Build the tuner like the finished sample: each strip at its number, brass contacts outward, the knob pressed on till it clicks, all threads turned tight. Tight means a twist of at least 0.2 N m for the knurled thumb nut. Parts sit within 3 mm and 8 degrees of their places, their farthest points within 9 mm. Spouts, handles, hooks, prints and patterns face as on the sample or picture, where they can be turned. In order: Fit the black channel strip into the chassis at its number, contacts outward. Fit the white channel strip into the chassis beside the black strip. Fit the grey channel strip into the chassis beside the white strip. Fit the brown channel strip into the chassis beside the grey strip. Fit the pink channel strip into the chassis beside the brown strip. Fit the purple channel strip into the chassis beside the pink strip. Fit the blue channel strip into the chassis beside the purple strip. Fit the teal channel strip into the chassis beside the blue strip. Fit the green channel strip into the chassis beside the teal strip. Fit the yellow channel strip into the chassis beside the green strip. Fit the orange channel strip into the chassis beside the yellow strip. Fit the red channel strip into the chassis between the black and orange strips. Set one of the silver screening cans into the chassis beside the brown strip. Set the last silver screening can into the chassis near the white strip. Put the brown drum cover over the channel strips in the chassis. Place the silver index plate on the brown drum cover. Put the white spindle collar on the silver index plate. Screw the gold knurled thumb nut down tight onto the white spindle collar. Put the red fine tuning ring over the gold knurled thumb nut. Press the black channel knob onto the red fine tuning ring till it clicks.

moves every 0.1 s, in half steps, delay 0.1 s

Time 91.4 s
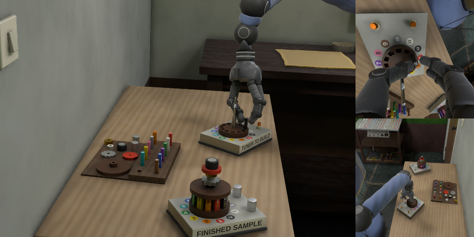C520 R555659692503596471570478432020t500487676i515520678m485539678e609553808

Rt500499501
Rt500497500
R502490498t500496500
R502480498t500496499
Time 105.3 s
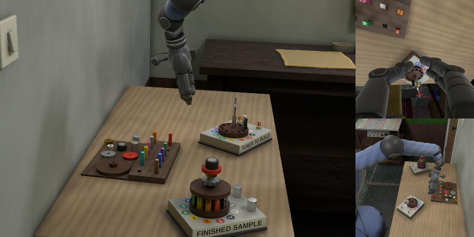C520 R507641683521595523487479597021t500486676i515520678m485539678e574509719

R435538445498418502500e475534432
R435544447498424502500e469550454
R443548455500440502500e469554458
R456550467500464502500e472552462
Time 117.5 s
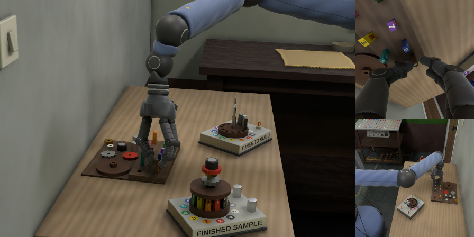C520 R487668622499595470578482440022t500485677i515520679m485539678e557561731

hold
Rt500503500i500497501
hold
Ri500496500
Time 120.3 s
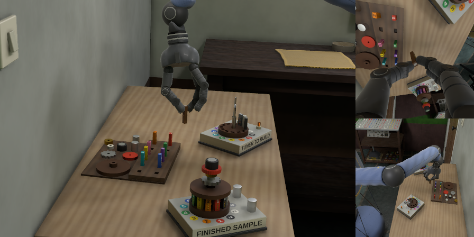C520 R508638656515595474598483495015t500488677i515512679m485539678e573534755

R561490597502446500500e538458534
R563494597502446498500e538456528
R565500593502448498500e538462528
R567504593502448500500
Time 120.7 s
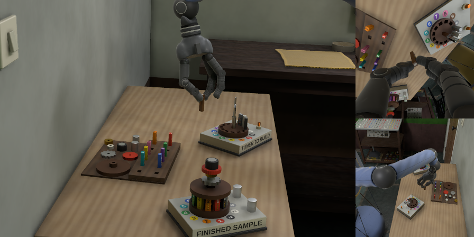C520 R519636675523595480594484528015t500488677i515512679m485539678e583525765

R569512591502448500500
R571522587502448500500
R569534569502458498500
R565542549502470498500e518504528
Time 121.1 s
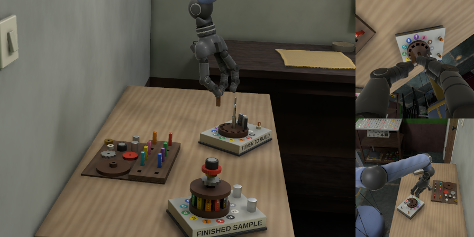C520 R536639697528596491574484566015t500488677i515512679m485539678e593520774

R554550527502482498500e506514522
R542548509e498522518
R528536498500498500500
R516522496500498500500
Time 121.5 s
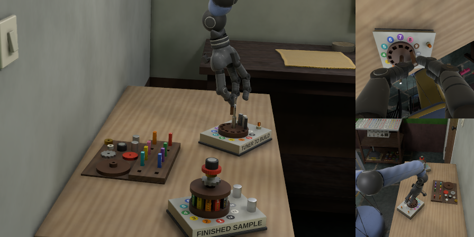C520 R548649705530595496563483576015t500488677i515512679m485539678e595522780

R508506496
R504500496
hold
hold
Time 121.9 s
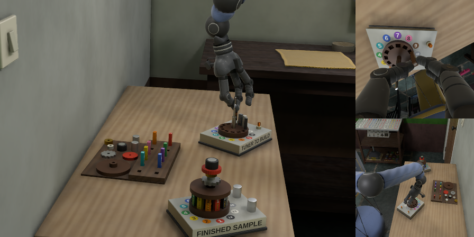C520 R550652704530595496563483576015t500488677i515512679m485539678e595523780

R500502494502502500500
R500508490504502500500
R500512490504500500500
R500514490504500500500
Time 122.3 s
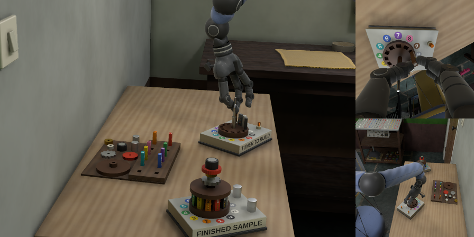C520 R550654703530595498563482575015t500488677i515512679m485539678e594524779

R502514494
R502514496
R502514498t500500499i500498499
R502512498i500497498
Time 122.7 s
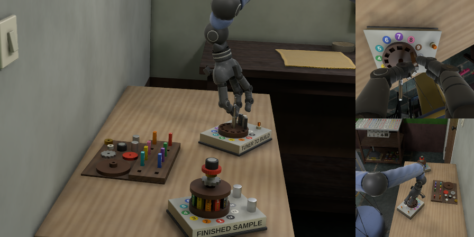C520 R550657702531595499563481575015t500488677i515512679m485539678e591526777

Ri500496498
Rt500501499i500495498
Rt500502499i500494498
Rt500503500
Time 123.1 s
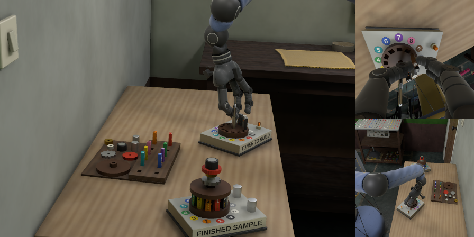C520 R550659702531595499563481575016t500487676i515511678m485539678e590527777

R502498498
Rt500498500i500503499
Rt500497500i500503500
Rt500496500i500503500
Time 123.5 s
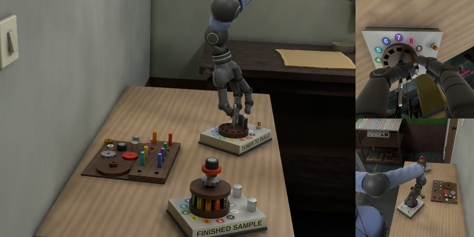C520 R550659702530595499563481575016t500487677i515513678m485539678e590527777

Rt500495500i500503499
Ri500504500
Rt500497501i500504500
Rt500499502i500504501
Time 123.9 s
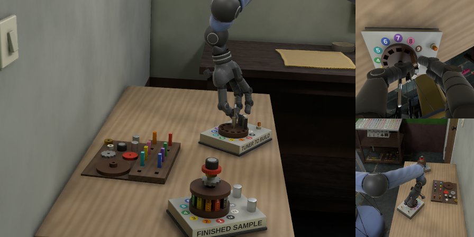C520 R550659703530595499563481575021t500484676i515516677m485539678e591527778

Rt500503501
Rt500505500i500501500
Rt500505500
Rt500501500
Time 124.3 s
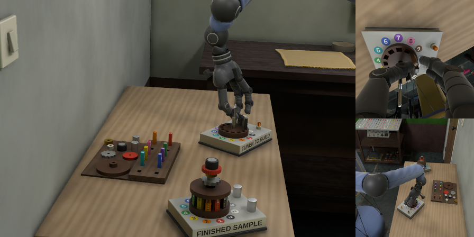C520 R550659702530595499563481575019t500488677i515519678m485539678e590527777

Rt500498500i500501500
Rt500496499
R502494498
R502484498t500499500
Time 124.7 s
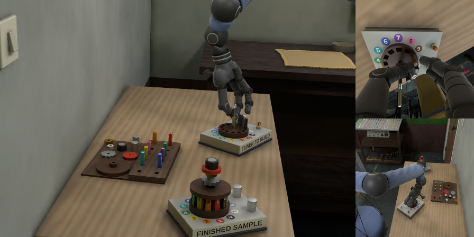C520 R550659702530595499563481575021t500486676i515520678m485539678e590527777

R500472498
R484458502
R464448502502494500500e498468470
R440452489502478500500i500501500e475460430
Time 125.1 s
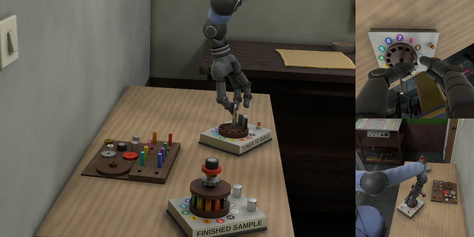C520 R548654703530595499563481575021t500486677i515520678m485539678e592524777

R424464469500460498500e455468401
R415476451500446500500e441482381
R417486441502438500500
R423494435502436502500
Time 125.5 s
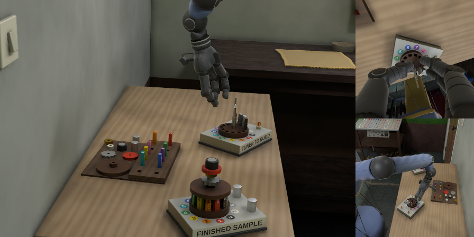C520 R530646696530595508535481592022t500486677i515521678m485539678e584517758

R423498431500432502500
R421502427500430502500
R419506421502428502500
R419508419502426502500e472514366
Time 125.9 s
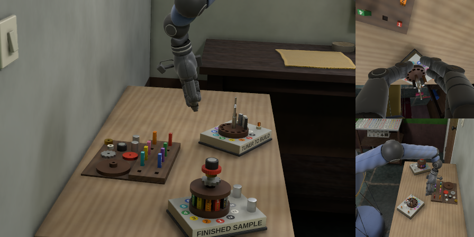C520 R511646682523595522486481597022t500486677i515521678m485539678e574513727

R417512417500424502500e478518376
R419520421500426502500
R423526427500432504500
R435536439500446504500
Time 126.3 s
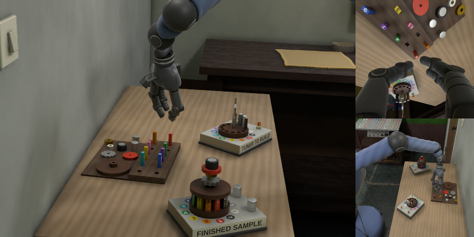C520 R493649665509595531437481575022t500486677i515521678m485539678e569516699

R451544457500468504500
R472544474500484502500
R488536488
R498520496
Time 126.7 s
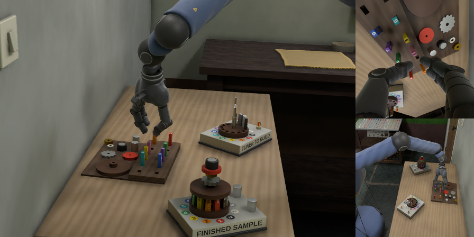C520 R483659657501595532422481560022t500486677i515521678m485539678e566523685

hold
hold
hold
hold
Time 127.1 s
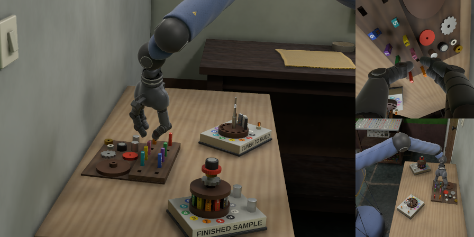C520 R483660657501595532422480560022t500486677i515521678m485539678e565525685

R502506498500498502500
R500514500500496502500
R500520500500492500500
R498522500500490500500
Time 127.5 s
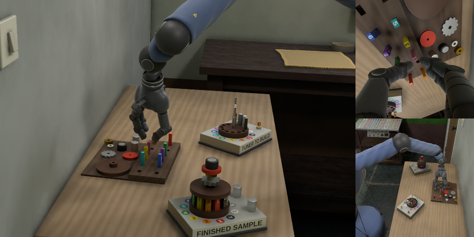C520 R482662657500595532421480558022t500486677i515521678m485539678e564526686

R500518498
R502512498
hold
R502500498
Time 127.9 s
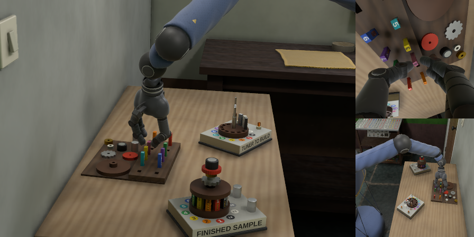C520 R482667657498595532419480555022t500486677i515521678m485539678e563528686

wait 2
Rt500502500i500497501
hold
Rt500502500i500497501
Ri500496500
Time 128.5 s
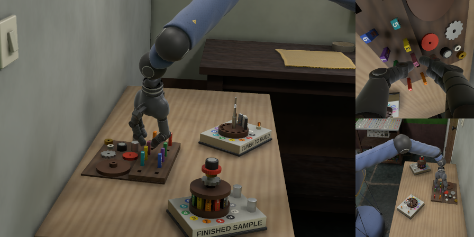C520 R482667657498595532419480555020t500487677i515519679m485539678e563528686

Ri500496500
Ri500495499
Ri500495499
hold
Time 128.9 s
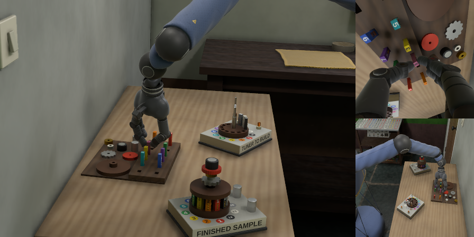C520 R482667657498595532419480555017t500488677i515515679m485539678e563528686

Ri500495499
Rt500501500
Ri500495499
Rt500503499i500495499
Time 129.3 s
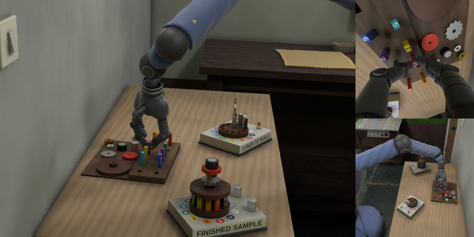C520 R482667657498595532419480555016t500487677i515512679m485539678e563528686

R502496500i500494499
R502486500t500504498i500494498
R502474498
R506454500
R512438506500502500500
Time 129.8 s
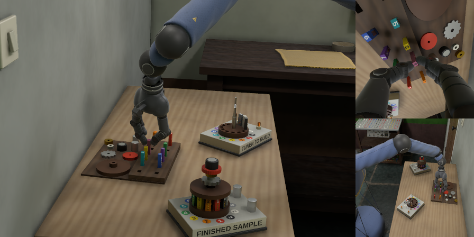C520 R482665657498595532419480555015t500488677i515512679m485539678e564526686

R526436520500510500500t500501500i500499499
R542444535500522500500
R561456553500536500500
R575462567500548500500i500498498
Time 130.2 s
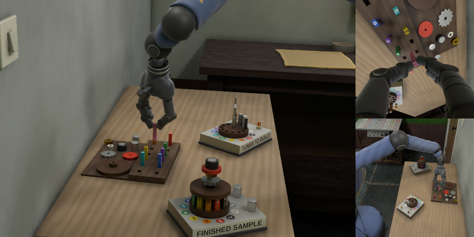C520 R487652662500595532424479561016t500487677i515512679m485539678e568517692

R583470575500554498500t500502500i500496498
R585476579500558498500t500503499i500495498
R587482579500558498500
R589486579500558498500
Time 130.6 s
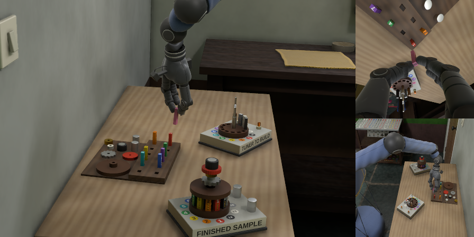C520 R504646677511595529453479586016t500487677i515512678m485539678e573511714

R589492579500558498500
R591496575500556496500
R593506569500554496500e533518620
R593516559500550498500e535524614
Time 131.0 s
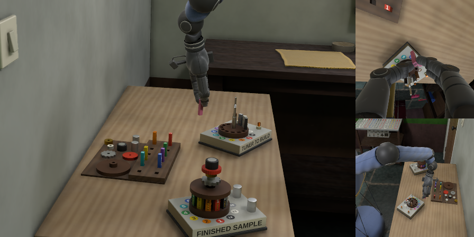C520 R524644694522595521492480598015t500488677i515512678m485539678e580511742

R579524541500532498500e525528586
R562528523500518498500e515526558
R540524508
R526516502
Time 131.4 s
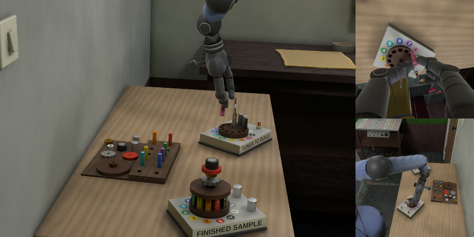C520 R541649704526595514518481596015t500488677i515512678m485539678e587515762

R512506498
hold
R502498498
hold
R502498498
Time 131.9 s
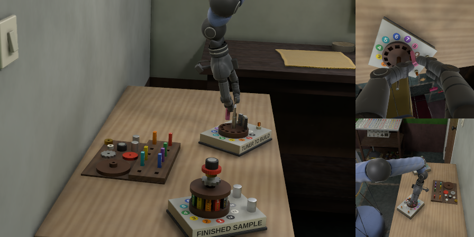C520 R544652704527595514518480596015t500488677i515512678m485539678e587516764

R502502496498500500500
R504508492498500498500
R504512492498498498500
R504512492
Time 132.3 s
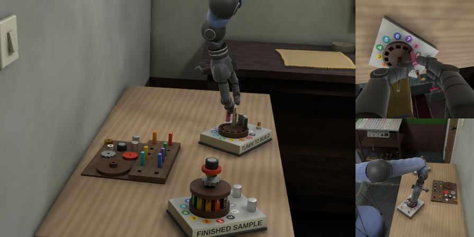C520 R545653703528595513518481597015t500488677i515512678m485539678e587517764

R504514494498500500500
R502514496
R502514498
R502512498
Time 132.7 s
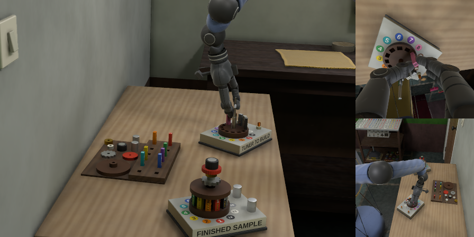C520 R545657702528595512517482597015t500488677i515512678m485539678e585520764

hold
hold
hold
hold
Rt500497500i500503499
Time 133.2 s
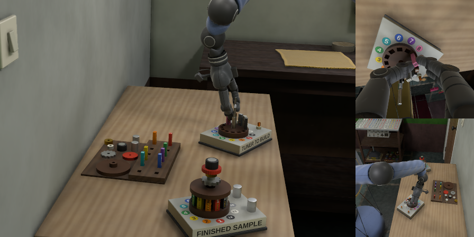C520 R545658702528595512517482597015t500488677i515512678m485539678e585521764

Rt500495500
Ri500503500
Ri500504500
Rt500501500i500505500
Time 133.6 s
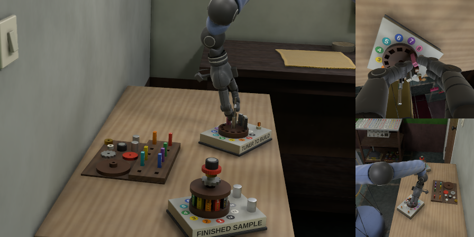C520 R545658702528595512518483597019t500485677i515514677m485539678e585521764

Rt500503500i500505500
Rt500504500
Rt500502500
hold
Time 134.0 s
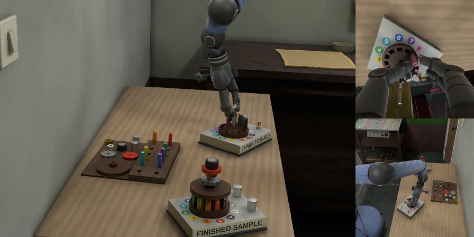C520 R545658702528595512518483597021t500486677i515520678m485539678e585521764

Rt500499500
hold
hold
R502486498
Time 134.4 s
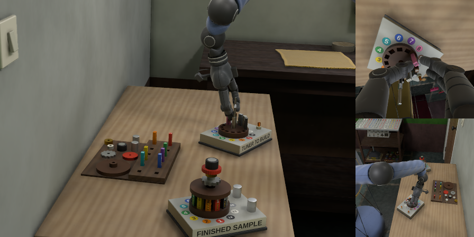C520 R545658702528595512518483597021t500486677i515520678m485539678e585521764

R500474498
R486460494
R470450488500496500500
R450454473502486500500e483470438
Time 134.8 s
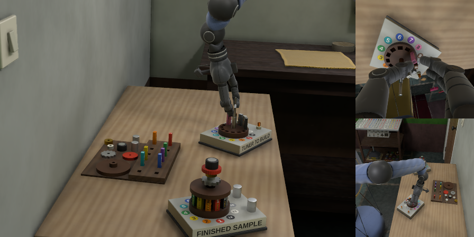C520 R543654702528595512517483597021t500486677i515520678m485539678e586518764

R435462453502474500500
R427474429502460500500
R427484415502452500500
R431492409502448502500
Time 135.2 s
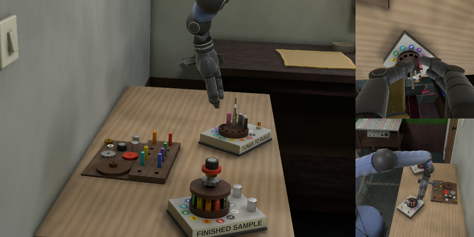C520 R529646693526595518499482598021t500486677i515520678m485539678e580512745

R435498405502448502500
R439504405500448502500e476502370
R439510403500446504500
R439512405500448504500
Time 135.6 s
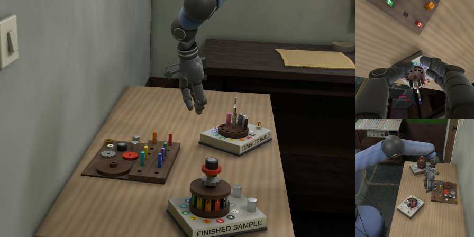C520 R514646673517595527461482590021t500486677i515520678m485539678e573511716

R439518407500450504500
R443528411500452504500
R451534423500460504500
R463540446500474502500
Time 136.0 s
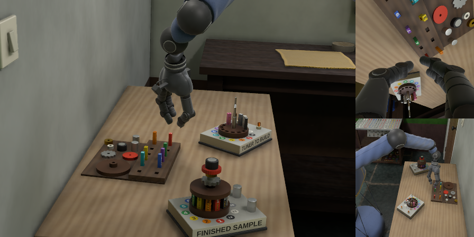C520 R500650653505595531430481569021t500486677i515520678m485539678e570514691

R478544466500486502500
R490536484
R498524494
R500510500
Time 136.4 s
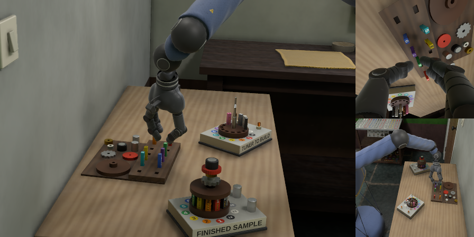C520 R493659644501595532422480559021t500486677i515520678m485539678e567522681

hold
hold
hold
R502506498500502500500
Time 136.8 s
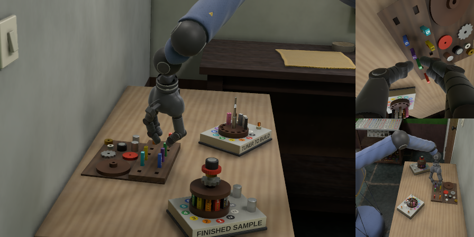C520 R493661644500595532422480560021t500486677i515520678m485539678e566523682

R500514498500504502500
R498520500500508502500
R498522500500510500500
R500520498500508500500
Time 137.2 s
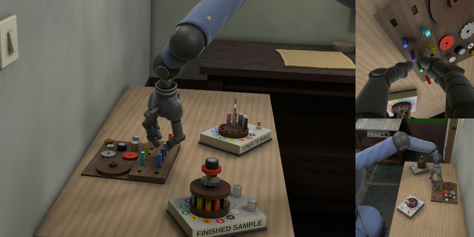C520 R493664645501595532425480563021t500486677i515520678m485539678e565525682

R502514498
hold
hold
R502498498
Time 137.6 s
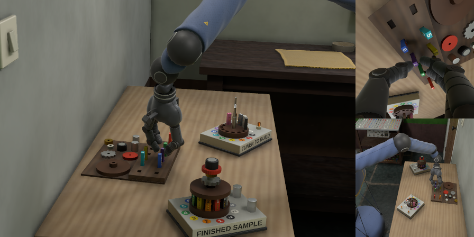C520 R492667645502595532427480565021t500486677i515520678m485539678e564528682

hold
hold
hold
Rt500502500i500497501
hold
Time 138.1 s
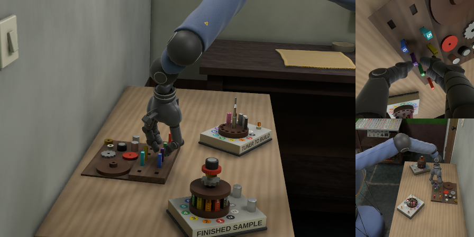C520 R492667645502595532427480565021t500486677i515520678m485539678e564528682

Ri500497501
Ri500496500
Ri500496500
Ri500495500
